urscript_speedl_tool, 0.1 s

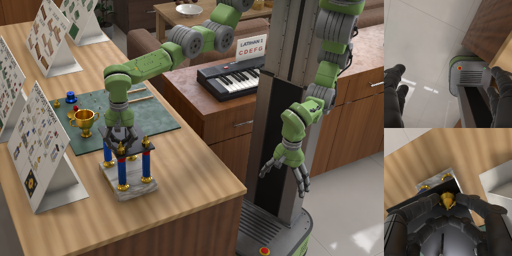R -196 983 1279, 0 100 0, -100 0 -7, 21, tips 19 -19 146, 18 18 146, -18 7 142, -18 -7 142. L 346 1048 1195, 0 100 0, -78 0 63, 126, tips 18 74 147, 18 -74 147, -18 -74 147, -18 74 147. Base. Camera 1956, 2 58 82, 100 -4 0

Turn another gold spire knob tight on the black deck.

speedl(in_tool([0.000, 0.000, 0.000, 0.00, 0.00, 0.00]), a=5) # right
rq_move(242) # right
set_thumb([0.000, 0.030, -0.015]) # right
set_index([0.000, -0.040, -0.025]) # right
set_middle([0.000, -0.035, -0.020]) # right
set_ring([0.000, 0.035, -0.020]) # right
speedl(in_tool([0.000, 0.000, 0.000, 0.00, 0.00, 0.00]), a=5) # left
rq_move(0) # left
set_thumb([0.000, 0.000, 0.000]) # left
set_index([0.000, 0.000, 0.000]) # left
set_middle([0.000, 0.000, 0.000]) # left
set_ring([0.000, 0.000, 0.000]) # left
set_base([0.000, 0.000, 0.00])
